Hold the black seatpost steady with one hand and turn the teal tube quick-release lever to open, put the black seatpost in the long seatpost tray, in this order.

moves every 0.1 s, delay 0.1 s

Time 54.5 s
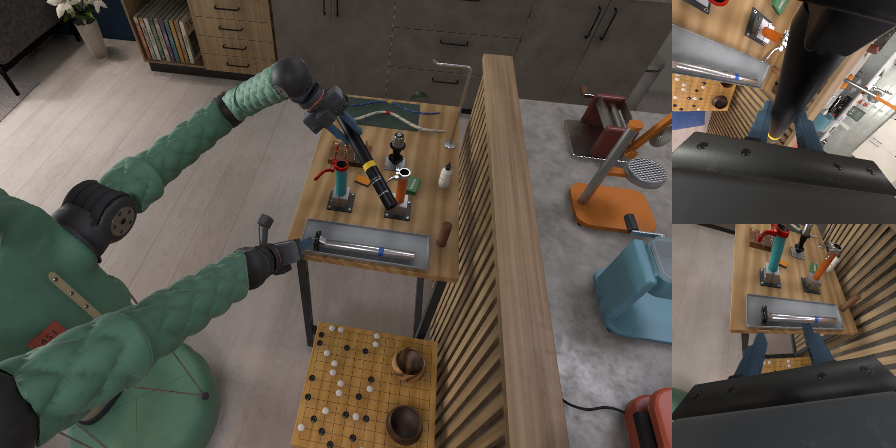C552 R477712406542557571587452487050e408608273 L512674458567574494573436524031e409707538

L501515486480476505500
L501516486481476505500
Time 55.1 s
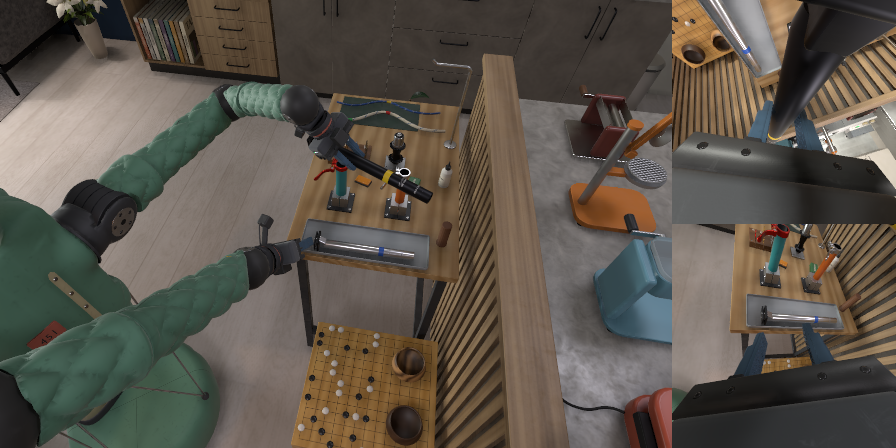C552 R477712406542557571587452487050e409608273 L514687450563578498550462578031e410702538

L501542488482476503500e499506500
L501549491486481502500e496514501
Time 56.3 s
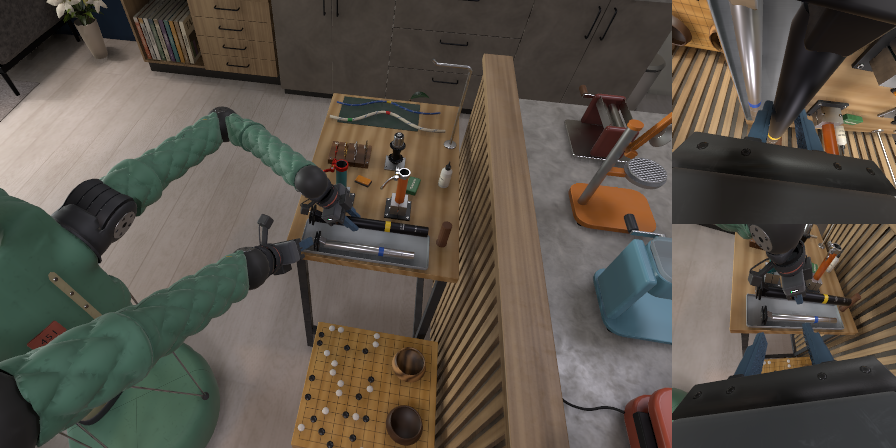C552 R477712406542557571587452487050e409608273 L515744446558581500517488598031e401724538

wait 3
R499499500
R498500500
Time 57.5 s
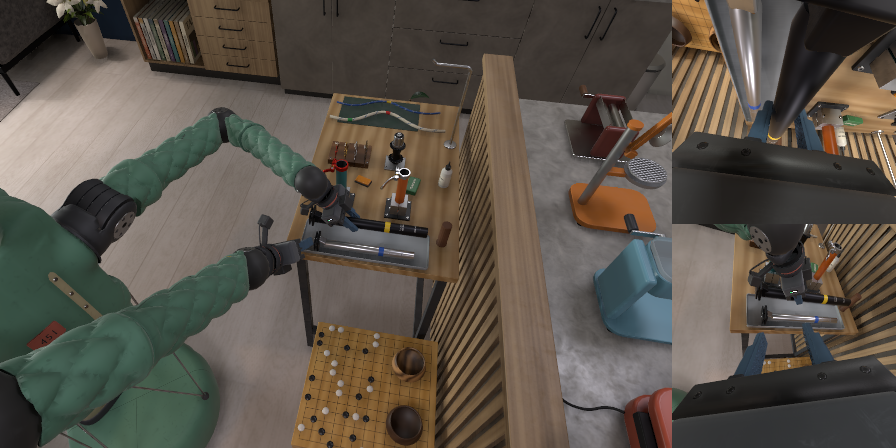C552 R477712406542557571587452487050e409608273 L515745447558581500517488598031e401725538

L495518502
L497520501
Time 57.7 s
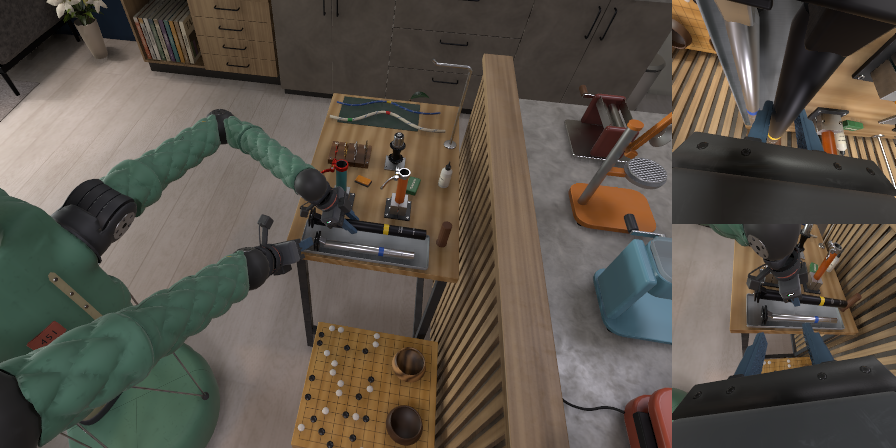C552 R477712406542557571587452487050e409608273 L514749447558582499517489598031e399726539

L498519501
L498514500
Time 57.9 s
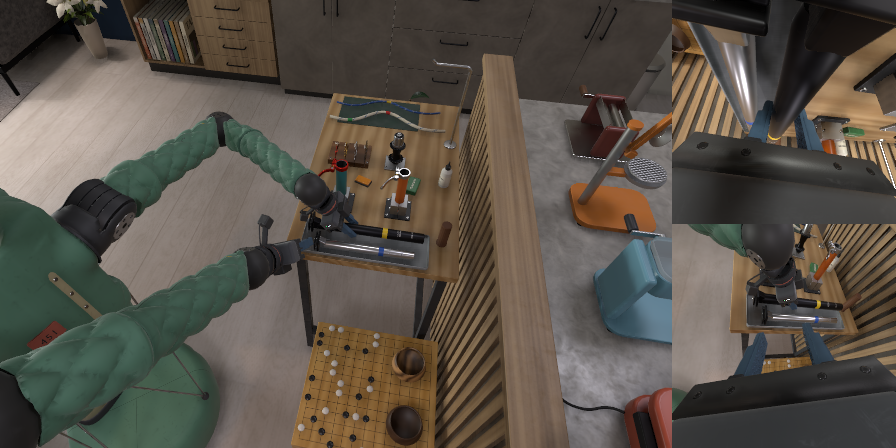C552 R477712406542557571587452487050e409608273 L514754447558582499517489598031e398729539

L498509500
L498503500
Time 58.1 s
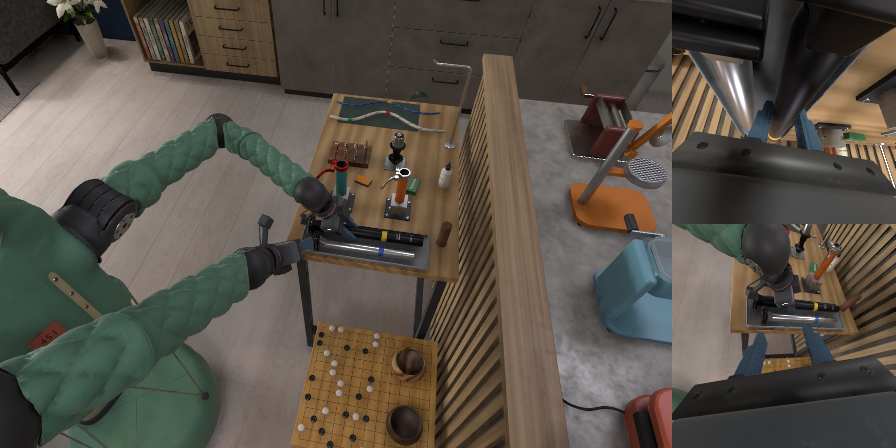C552 R477712406542557571587452487050e409608273 L514758448558582500517489598031e397731538

hold
hold
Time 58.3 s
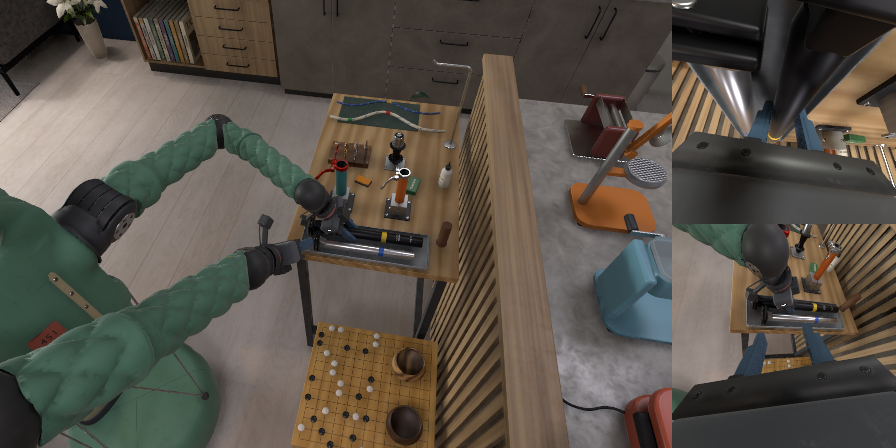C552 R477712406542557571587452487050e409608273 L514759448558581500517489598031e396731538

hold
L499498499500500500510
hold
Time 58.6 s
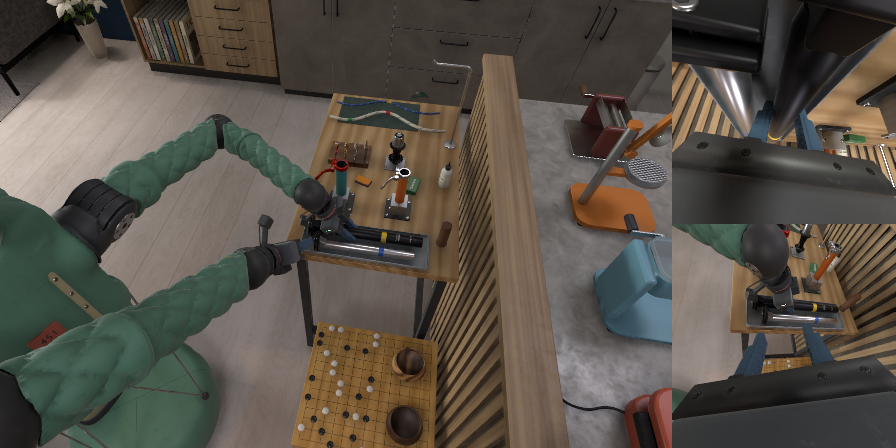C552 R477712406542557571587452487050e409608273 L514759448558582500517489598031e396731538

hold
hold
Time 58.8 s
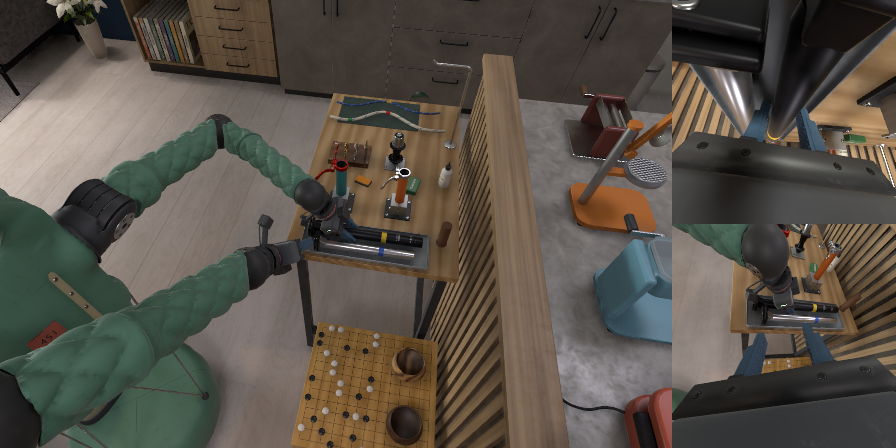C552 R477712406542557571587452487050e409608273 L514759447558581500517489598041e396731538

L499493500
L499485500
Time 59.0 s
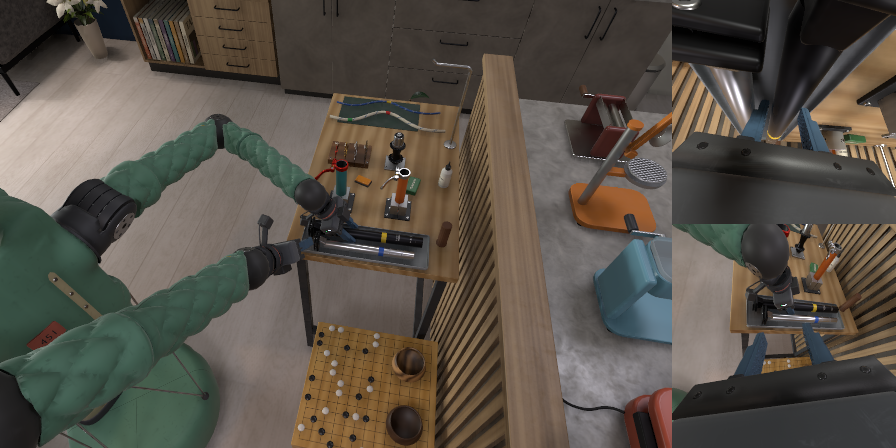C552 R477712406542557571587452487050e409608273 L514758448558582499517489598041e397731538

L499473499
L498460498500500499500e509485501
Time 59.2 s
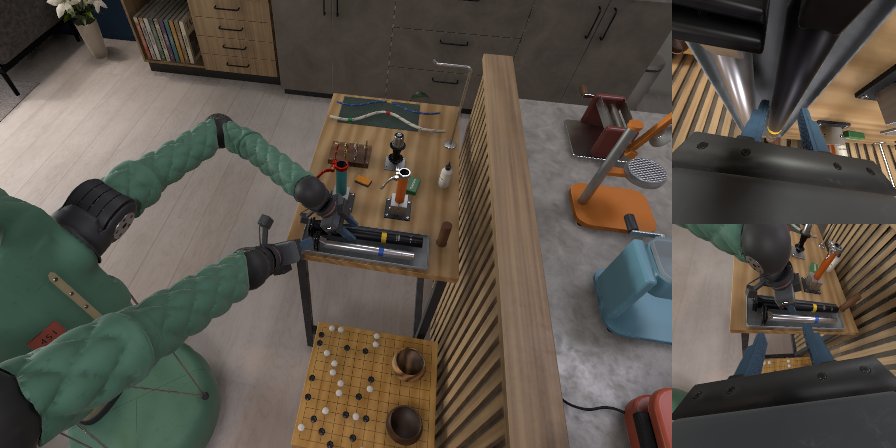C552 R477713406542557571587452487050e409608273 L514753447558582499517489598041e398730538

L497451496500500497500e510483501
L496447493500500495500e510483501
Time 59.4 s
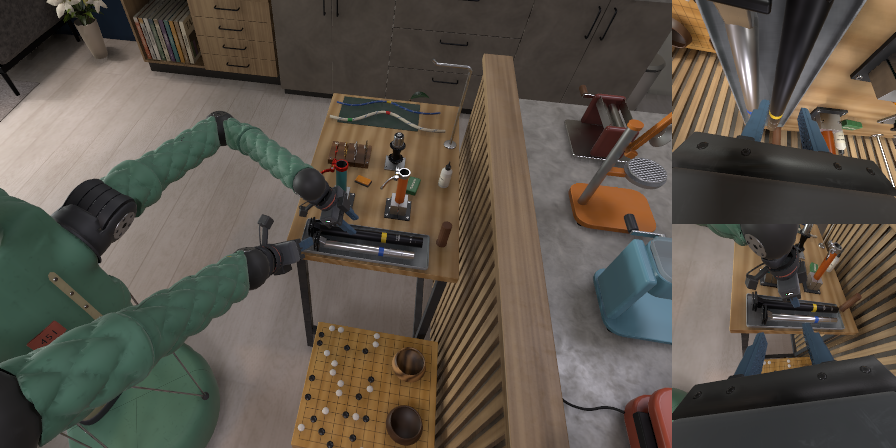C552 R477712406542557571587452487050e409608273 L514745447559581499517489598041e399728538

L497446492500500494529e511481501
L497447491500500493500
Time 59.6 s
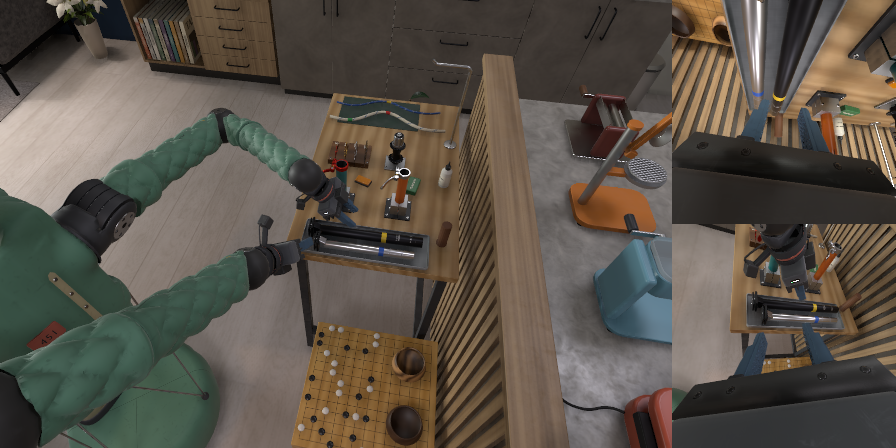C552 R477712406542557571587452487050e409608273 L513734446562578499516488598041e400725539

L497458492500500494500
L498467494500500495500
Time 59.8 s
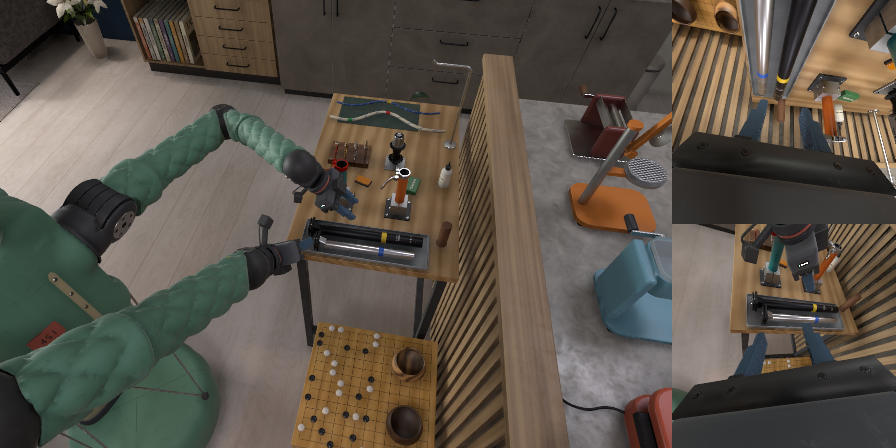C552 R477712406542557571587452487050e409608273 L513723444566575499516487598056e403721539

L498481497
L498491499
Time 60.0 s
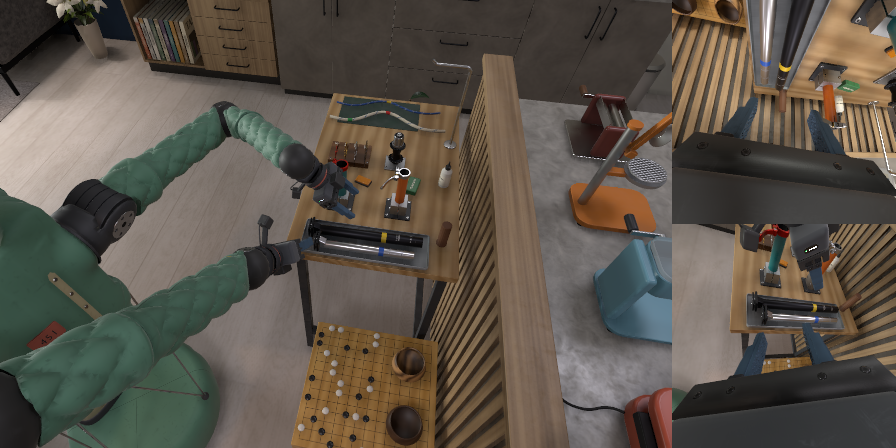C552 R477712406542557571587452487050e409608273 L512718443568573499515487598070e404719538

hold
hold
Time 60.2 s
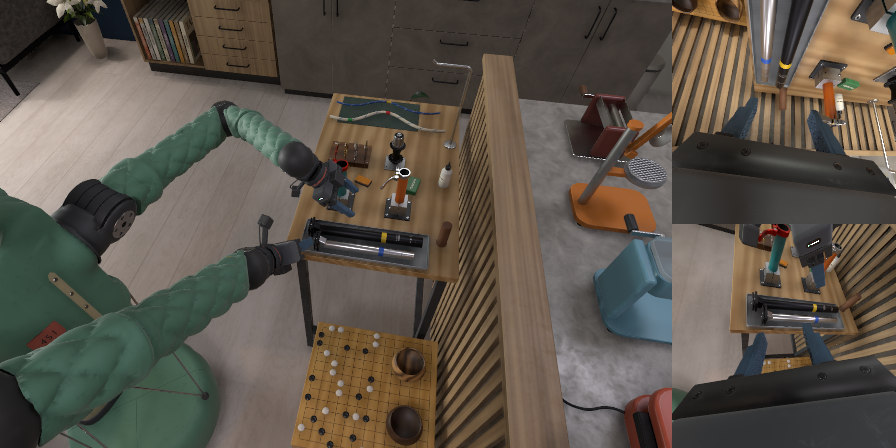C552 R477712406542557571587452487050e409608273 L512717443568573499515487598070e405718538

hold
hold
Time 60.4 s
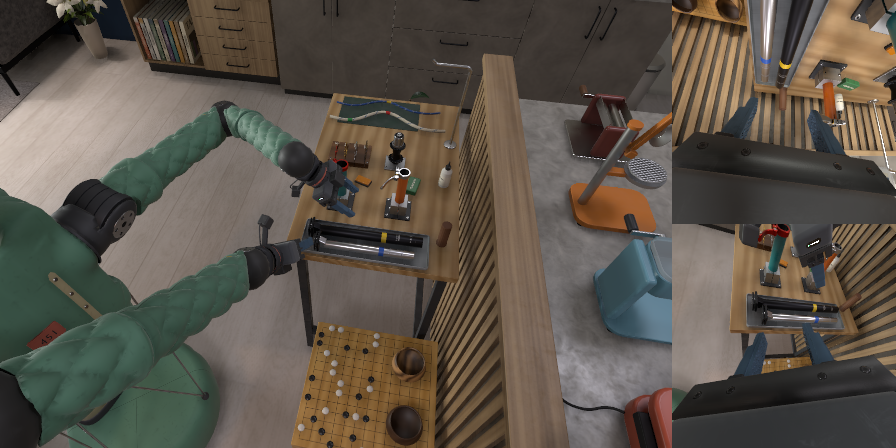C552 R477712406542557571587452487050e409608273 L512717443568573499515487598070e405718538

hold
hold
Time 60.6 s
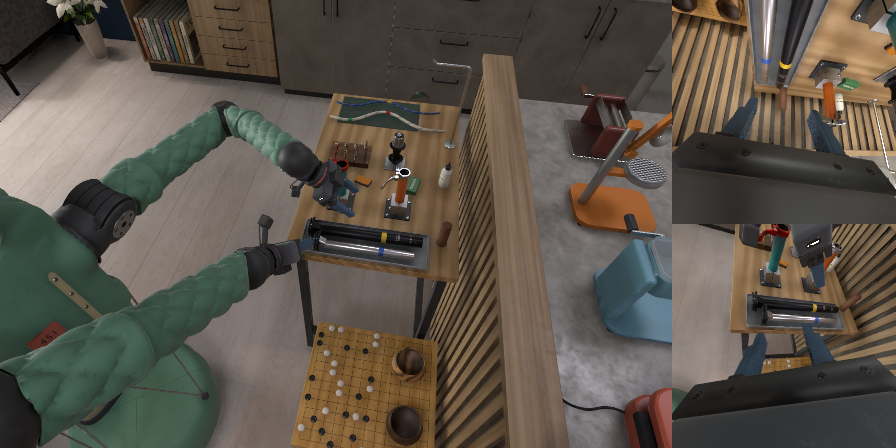C552 R477712406542557571587452487050e409608273 L512717443568573499515487598070e405718538

hold
hold
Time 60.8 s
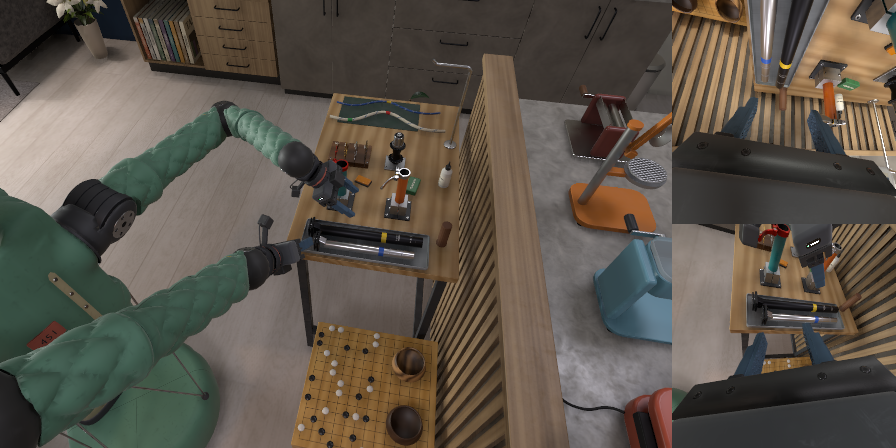C552 R477712406542557571587452487050e409608273 L512717443568573499515487598070e405718538

done
